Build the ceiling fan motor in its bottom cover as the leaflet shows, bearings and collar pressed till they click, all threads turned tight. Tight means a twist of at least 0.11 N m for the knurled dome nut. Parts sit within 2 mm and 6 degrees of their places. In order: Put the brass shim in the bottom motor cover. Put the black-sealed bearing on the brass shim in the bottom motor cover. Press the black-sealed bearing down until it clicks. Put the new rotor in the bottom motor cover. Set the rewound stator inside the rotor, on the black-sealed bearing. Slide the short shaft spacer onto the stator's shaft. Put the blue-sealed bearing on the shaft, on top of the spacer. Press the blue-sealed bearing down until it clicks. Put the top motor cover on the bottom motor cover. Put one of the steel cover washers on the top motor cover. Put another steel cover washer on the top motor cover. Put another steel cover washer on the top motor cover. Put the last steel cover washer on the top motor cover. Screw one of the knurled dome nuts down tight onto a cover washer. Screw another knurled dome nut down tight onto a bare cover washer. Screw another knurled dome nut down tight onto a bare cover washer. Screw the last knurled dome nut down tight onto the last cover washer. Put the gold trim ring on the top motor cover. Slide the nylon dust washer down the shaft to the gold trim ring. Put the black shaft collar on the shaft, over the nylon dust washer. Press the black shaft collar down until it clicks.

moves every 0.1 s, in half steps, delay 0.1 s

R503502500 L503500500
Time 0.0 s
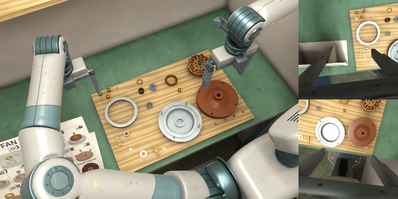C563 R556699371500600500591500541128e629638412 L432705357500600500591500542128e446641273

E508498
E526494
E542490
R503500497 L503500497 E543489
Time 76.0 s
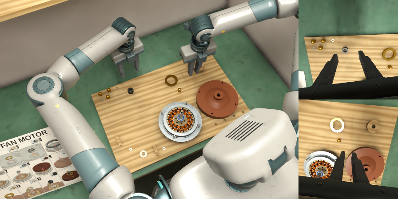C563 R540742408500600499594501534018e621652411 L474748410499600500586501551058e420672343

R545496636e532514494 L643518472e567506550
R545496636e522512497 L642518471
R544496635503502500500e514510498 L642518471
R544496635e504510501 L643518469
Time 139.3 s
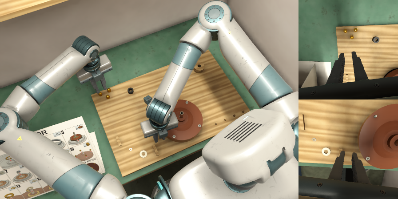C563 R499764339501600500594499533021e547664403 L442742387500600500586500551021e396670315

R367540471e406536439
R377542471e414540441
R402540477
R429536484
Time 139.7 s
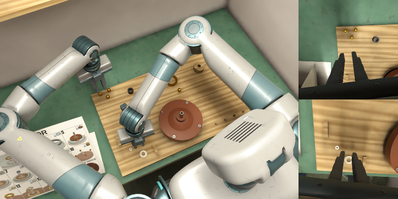C563 R481769335501600500594499533021e532670394 L442742387500600500586500551021e396670315

R462526491
R482516497
hold
hold
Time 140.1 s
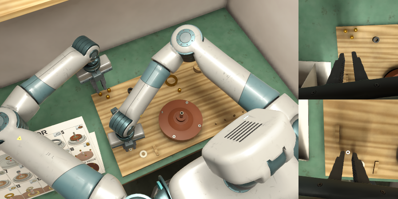C563 R472773333501600500594499533021e526674389 L442742387500600500586500551021e396670315

hold
R503520500
R502536501
R502544501
R500536500
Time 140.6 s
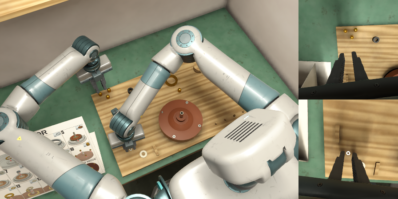C563 R471776333500600500594500533021e526676389 L442742386500600501586500551021e396670315

R501524498
hold
hold
hold
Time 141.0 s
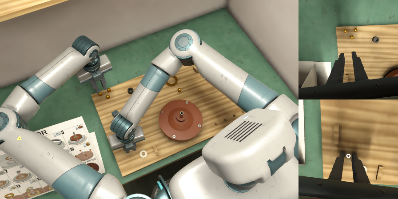C563 R471780334500600500594500533021e525679389 L442742386500600501586500551021e396670315

R503504500500500500497
hold
R503504500500500500497
hold
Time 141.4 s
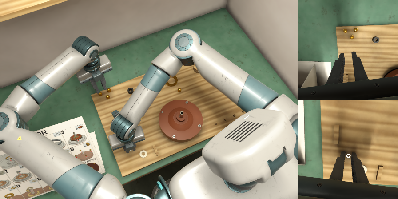C563 R471780334500600500594500533018e525679389 L442742386500600500586500551021e396670315

R503504500500500500497
hold
R503504500500500500497
hold
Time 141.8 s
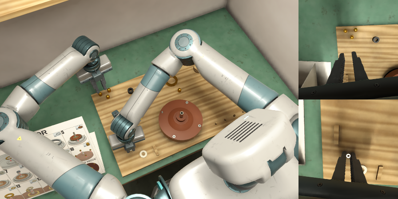C563 R471780334500600500594500533010e525679389 L442742386500600500586500551021e396670315

hold
hold
R511484506
R520462517500500500496
R542442544500500500509
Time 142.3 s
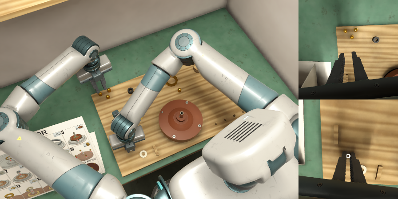C563 R472779334500600500594500533010e526679389 L442742387500600501586500551021e396670315

R564434568500500500509
R586438589
R597442600
R601444605e628444569
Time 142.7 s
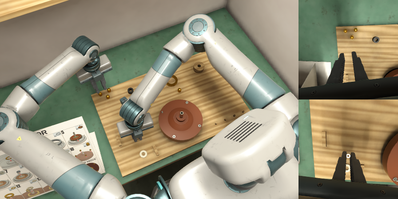C563 R479770343500600500594500533011e536671397 L442742386500600501586500551021e396670315

R601446605e634444561
R598450603e638446553
R593456597
R577472580
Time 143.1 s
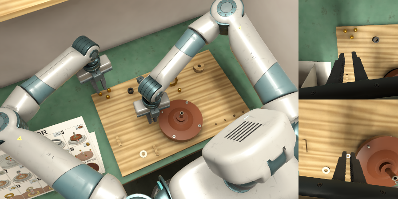C563 R495762359499600500594501533011e557662408 L442742387500600500586500551021e396670315

R558488559
R536500535
hold
hold
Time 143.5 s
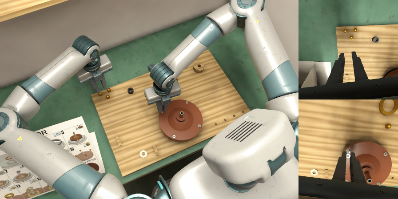C563 R505758371500600500594500533011e572659412 L442742387500600501586500551021e396670315

hold
hold
R501514498
R501526498
R501534498
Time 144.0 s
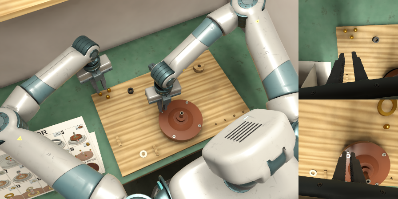C563 R506758371500600500594500533011e573659412 L442742387500600500586500551021e396670315

R501532498
R501522498
R501512498
R501506498
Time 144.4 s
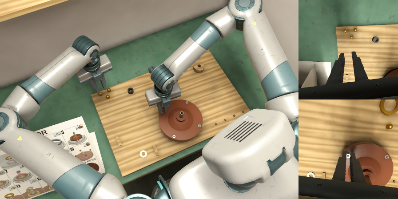C563 R506763371500600500594500533011e572663412 L442742387500600500586500551021e396670315

hold
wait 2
R501504498
R500508497
R500512497
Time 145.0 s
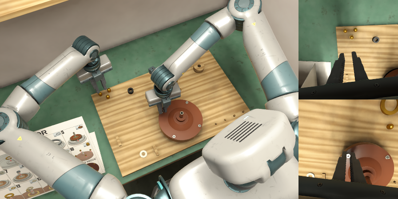C563 R506764371500600500594500533011e572664413 L442742387500600500586500551021e396670315

R500516497
R501518498
R501518498
R503514500
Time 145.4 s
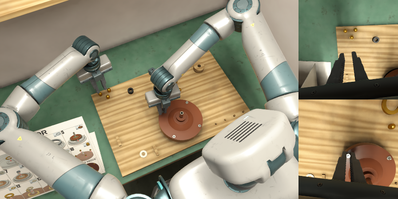C563 R506766371500600500594500533011e571665413 L442742387500600500586500551021e396670315

hold
hold
R501502498
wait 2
R501502498500500500510
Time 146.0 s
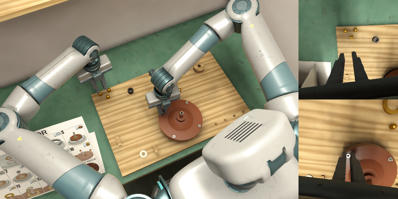C563 R506767371500600500594500533011e571666413 L442742387500600500586500551021e396670315

hold
hold
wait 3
R503482500
R506466505e513470500
